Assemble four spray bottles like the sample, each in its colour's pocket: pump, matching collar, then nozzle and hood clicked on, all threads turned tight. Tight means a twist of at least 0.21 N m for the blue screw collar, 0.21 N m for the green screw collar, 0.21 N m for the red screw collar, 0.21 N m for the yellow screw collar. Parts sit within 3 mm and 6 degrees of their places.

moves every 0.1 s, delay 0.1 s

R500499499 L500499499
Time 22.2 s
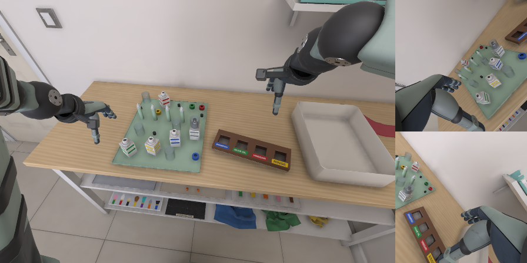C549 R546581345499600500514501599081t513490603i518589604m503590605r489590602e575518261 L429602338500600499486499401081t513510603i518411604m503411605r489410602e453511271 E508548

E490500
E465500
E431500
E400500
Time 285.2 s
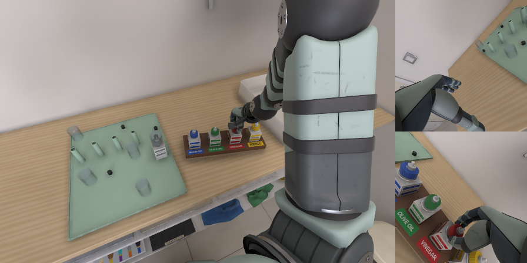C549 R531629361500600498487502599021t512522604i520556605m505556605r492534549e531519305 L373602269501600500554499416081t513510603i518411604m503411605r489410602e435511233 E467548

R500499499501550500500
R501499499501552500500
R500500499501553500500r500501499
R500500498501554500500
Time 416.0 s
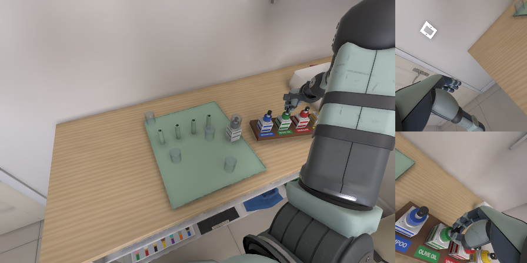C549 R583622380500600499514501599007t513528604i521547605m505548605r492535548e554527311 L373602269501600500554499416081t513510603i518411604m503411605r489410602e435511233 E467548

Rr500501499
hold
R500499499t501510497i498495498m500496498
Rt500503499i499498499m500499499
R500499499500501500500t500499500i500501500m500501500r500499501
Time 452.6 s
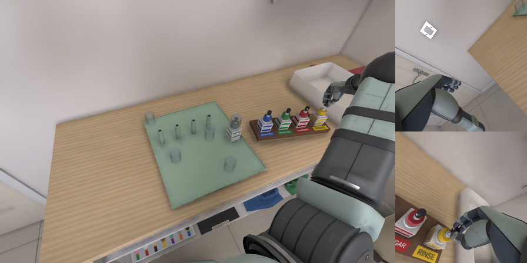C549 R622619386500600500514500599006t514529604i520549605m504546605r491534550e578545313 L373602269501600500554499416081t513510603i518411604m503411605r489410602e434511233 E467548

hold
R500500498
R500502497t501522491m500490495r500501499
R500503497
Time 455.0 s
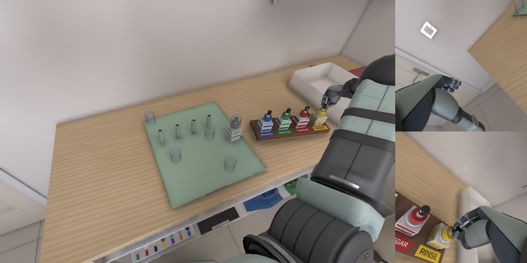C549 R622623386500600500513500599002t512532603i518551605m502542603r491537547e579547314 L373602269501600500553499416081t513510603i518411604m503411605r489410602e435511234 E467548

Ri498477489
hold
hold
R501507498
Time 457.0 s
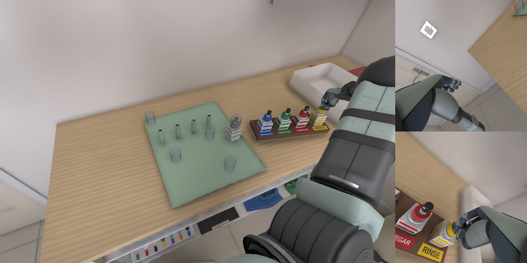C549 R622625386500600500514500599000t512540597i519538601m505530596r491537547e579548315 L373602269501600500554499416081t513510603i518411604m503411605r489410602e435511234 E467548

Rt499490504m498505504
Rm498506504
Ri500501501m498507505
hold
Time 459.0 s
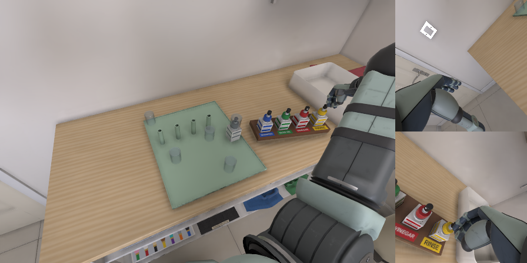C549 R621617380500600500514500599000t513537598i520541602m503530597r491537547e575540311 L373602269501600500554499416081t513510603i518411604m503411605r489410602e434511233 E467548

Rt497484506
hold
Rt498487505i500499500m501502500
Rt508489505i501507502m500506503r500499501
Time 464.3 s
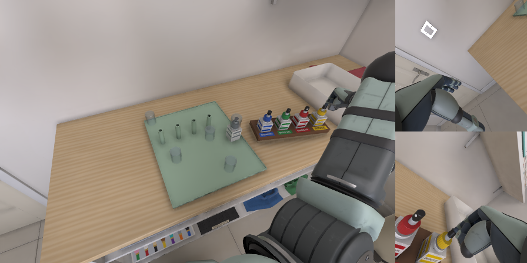C549 R623621386499593536522465591000t518537568i514542605m505537562r492534556e578545314 L373602269501600500554499416081t513510603i518411604m503411605r489410602e435511234 E467548

Ri501494498
hold
R501511497i500496499
R501511495
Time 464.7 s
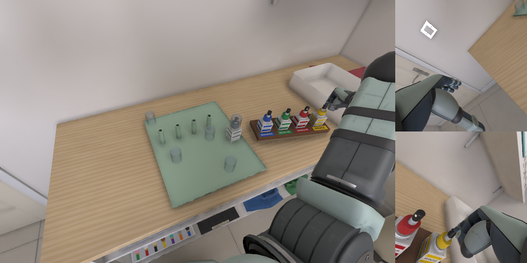C549 R623621386499593536522465591000t518537568i514542605m505537562r492534556e578545314 L373602269501600500554499416081t513510603i518411604m503411605r489410602e435511234 E467548

Ri500495498
hold
Ri500496499
hold
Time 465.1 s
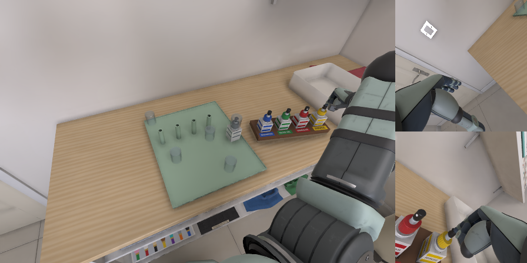C549 R623621386499593536522465591000t518537568i514541605m505537562r492534556e578544313 L373602269501600500554499416081t513510603i518411604m503411605r489410602e435511234 E467548

hold
Ri500495498
Ri501495498
R501511496
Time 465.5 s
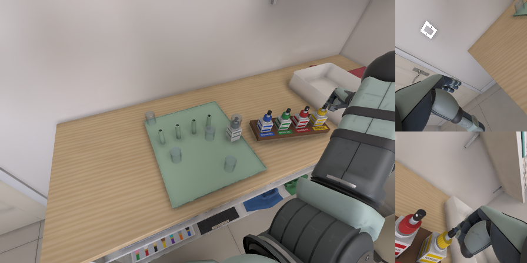C549 R623621386499593536522465591000t518537568i514542605m505537562r492534556e578544313 L373602269501600500554499416081t513510603i518411604m503411605r489410602e435511234 E467548

R501511494
hold
R501511495
hold
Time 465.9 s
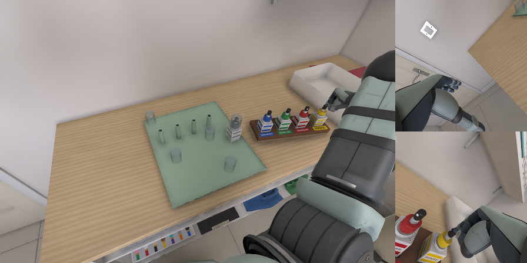C549 R622620385499593536522465591000t518537568i514541605m505537562r492534556e578544313 L373602269501600500554499416081t513510603i518411604m503411605r489410602e435511234 E467548

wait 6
R501508497
R502505498
R502502499
R501499499
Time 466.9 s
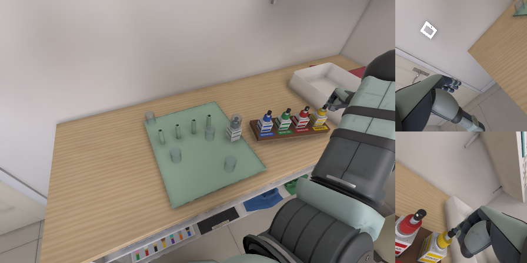C549 R622620385499593535522466591000t518537568i515540604m505537562r492534556e578544313 L373602269501600500554499416081t513510603i518411604m503411605r489410602e435511234 E467548

R501496498i500497499
R501493498i500498499
R500489498
R499488498i500502501
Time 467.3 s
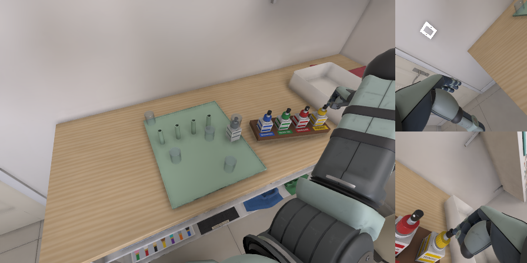C549 R623619384499594534523467592000t518537568i515536603m505537562r492534556e577543312 L373602269501600500553499416081t513510603i518411604m503411605r489410602e434511233 E467548

Ri499504502
hold
R500499499i500502501
hold
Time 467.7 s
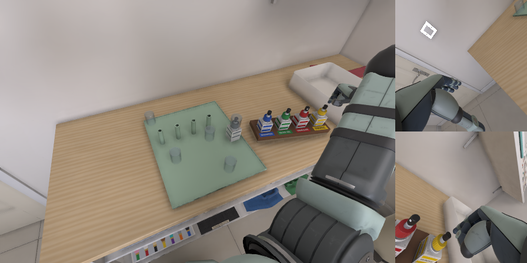C549 R622616384499594534523467592000t518537568i515539604m505537562r492534556e576541312 L373602269501600500554499416081t513510603i518411604m503411605r489410602e435511233 E467548

hold
Rt500500506i499508502m500500503
Rt498493525i499522504m499502517
Rt496473536i503538502m499520536
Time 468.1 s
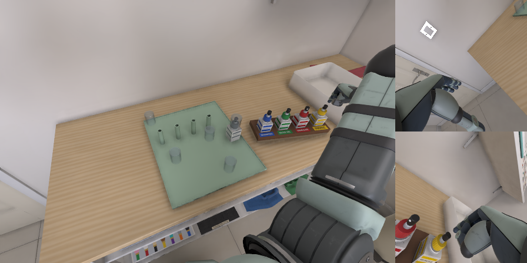C549 R622616385499594534523467592000t517537571i514544606m505536564r492534556e576541312 L373602269501600500553499416081t513510603i518411604m503411605r489410602e434511233 E467548

Rt496457529i504536499m500546538
Rt497461513i504524497m501545525
Rt499475500i503513497m501531507
Rt500489498i503510497m501516500
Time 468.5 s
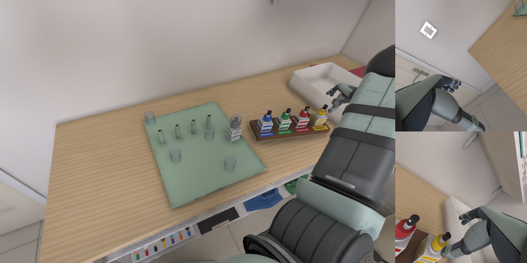C549 R622616385499594534522467592070t513497605i518580607m505578606r492534556e576541312 L373602269501600500554499416081t513510603i518411604m503411605r489410602e434511233 E467548

hold
Rt500497500m500505500
hold
Ri500503499
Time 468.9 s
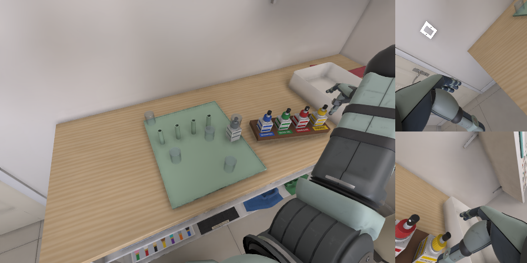C549 R622616385499594534523467592081t513489603i520586605m505589605r492534556e576541312 L373602269501600500554499416081t513510603i518411604m503411605r489410602e434511233 E467548

R500499499499500500500t500502501i500499500m500498500
R500499499497500500500t500505501i500496500m500495500
R499499500494500500500t500508501i500492500m500492500
R499499501493500499500t500510501i500492499m500490500
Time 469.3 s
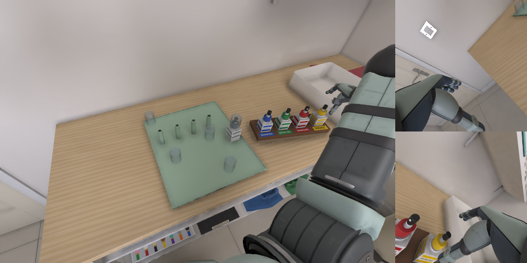C549 R622616385498595531523470593079t513493604i520582607m505586605r492534556e576541312 L373602269501600500554499416081t513510603i518411604m503411605r489410602e434511233 E467548

R499499501492500499500t499511500m500489500
R499499500492500500500t499511500i500495499m500489500
R499499500492500500500t500511500i500493500m500489500
R500499500493500499500t500511500i500491500m500489500
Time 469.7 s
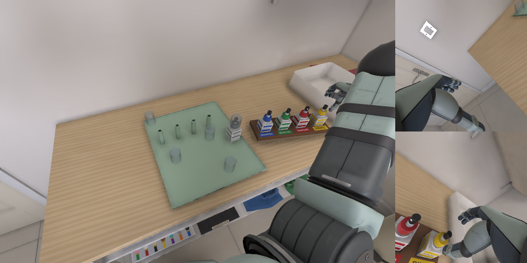C549 R622617385499598519522481596055t512505605i520574605m505573605r492534556e574541313 L373602269501600500553499416081t513510603i518411604m503411605r489410602e434511233 E467548

R500499500493500499500t500511500i500489500m500488500
R499499501492500500500t500510500i500489500m500492500
R499499501492500500500t500505500i500495500m500495500
R499500500492500500500t500503500i500495500m500497500
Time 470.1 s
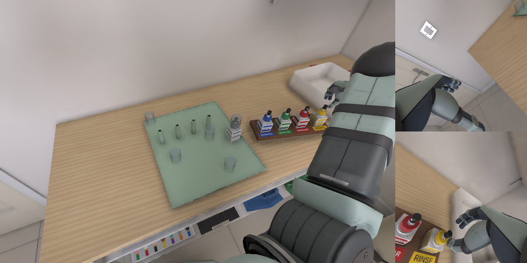C549 R622617386499600508522493597031t513518605i520561605m505560605r492534556e573543315 L373602269501600500554499416081t513510603i518411604m503411605r489410602e434511233 E467548

R499500500493500499500t500500499i500499500m500499500
R500501500496500499500t500505499i500496499m500496499r500500499
R500503499t500502500i500499500m500499500r500500499
R499505498t500504499i500498499m500498499
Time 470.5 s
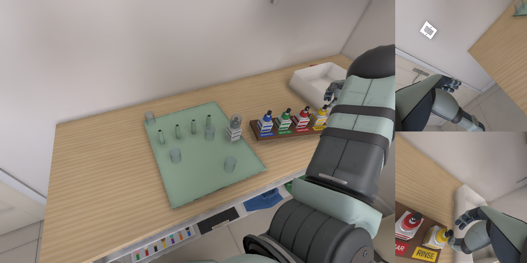C549 R622618386500600499522501598024t513521604i520558605m505557605r492534555e573545316 L373602269501600500553499416081t513510603i518411604m503411605r489410602e434511233 E467548

R499505498t500499500i500500501m500501500r500500501
R500505499t500499500r500500501
R500505499
R500504499
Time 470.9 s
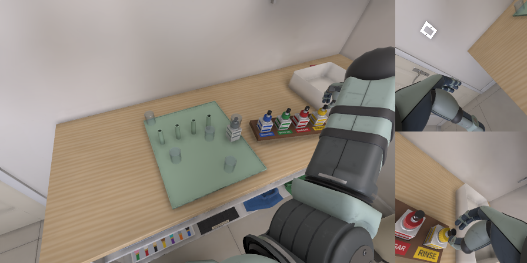C549 R622620386500600499522500598024t513521604i520557606m505558605r492534556e573546317 L373602269501600500554499416081t513510603i518411604m503411605r489410602e434511233 E467548

R499504498i500500499
hold
hold
hold
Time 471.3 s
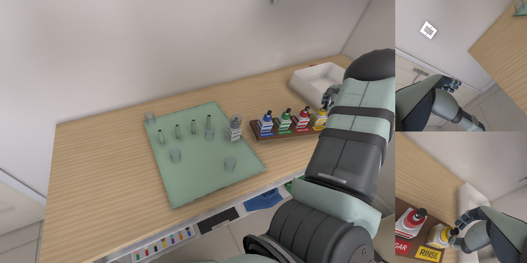C549 R622622386500600499522500598024t513521604i520557605m505558605r492534556e573547317 L373602269501600500554499416081t513510603i518411604m503411605r489410602e434511233 E467548

R500499499
Rm500499500
Rt500504500i500496500m500496500
hold
Rm500496500
Rt500503500i500496500m500496500
Rt500503500m500496500
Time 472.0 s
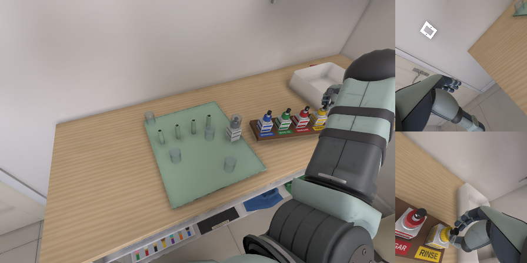C549 R622622386500600500522500598017t513524604i520554605m505554605r492534556e573547317 L373602269501600500554499416081t513510603i518411604m503411605r489410602e434511233 E467548

Ri500496500m500496500
Rt500503500i500496500m500496500
Rt500498500i500498500m500496500
Ri500501500m500495500
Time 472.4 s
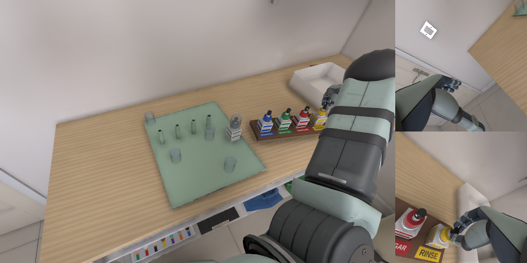C549 R622622386500600500522500598011t513526604i520550605m505549605r492534556e573547317 L373602269501600500554499416081t513510603i518411604m503411605r489410602e434511233 E467548

Rt500501500i500499500m500501500r500500499
Rt500503500
Rm500502500
Rr500500499
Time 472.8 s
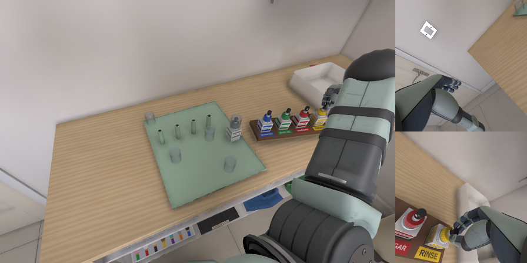C549 R622622386500600500522500598011t513525604i520550605m505548605r492534555e573547317 L373602269501600500554499416081t513510603i518411604m503411605r489410602e434511233 E467548

Rm500499500
hold
hold
R500498499i499498499
R500497499
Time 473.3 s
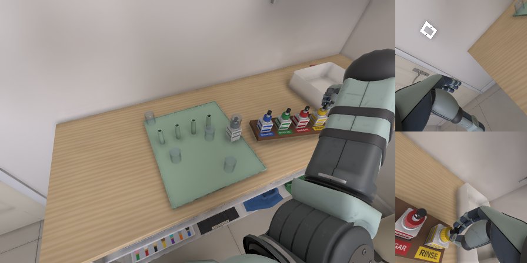C549 R622622386500600500522500598011t513526605i520550606m505549605r492534554e573547317 L373602269501600500554499416081t513510603i518411604m503411605r489410602e434511233 E467548

R500496499
R499496498i500499500
R499497498
hold
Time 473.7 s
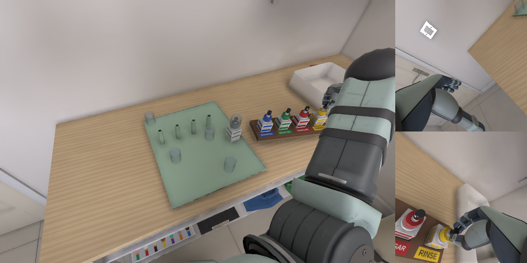C549 R622621386500600500522500598011t513526605i520550605m505548605r492534554e573546317 L373602269501600500554499416081t513510603i518411604m503411605r489410602e434511233 E467548

hold
hold
R500497499
R500494499
R500493498
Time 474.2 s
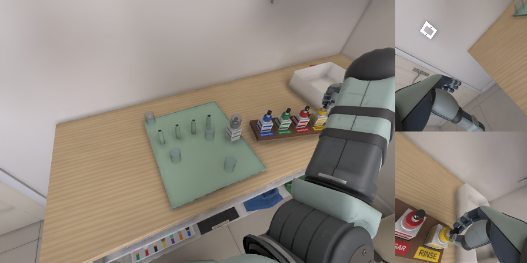C549 R622621386500600500522500598011t513526605i520550606m505548605r492534554e573546317 L373602269501600500554499416081t513510603i518411604m503411605r489410602e434511233 E467548

R499494498
R499497498
R500501499
R500504499
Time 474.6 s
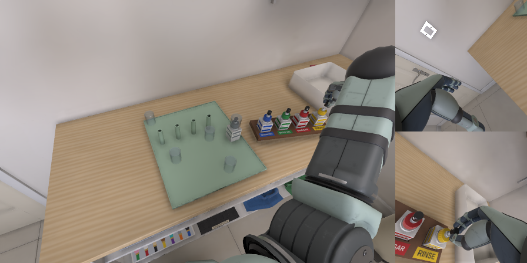C549 R622619386500600500522500598011t513526605i520550606m505548605r492534554e573545316 L373602269501600500554499416081t513510603i518411604m503411605r489410602e434511233 E467548

R500504498
R500503498
R499502498
R499502499
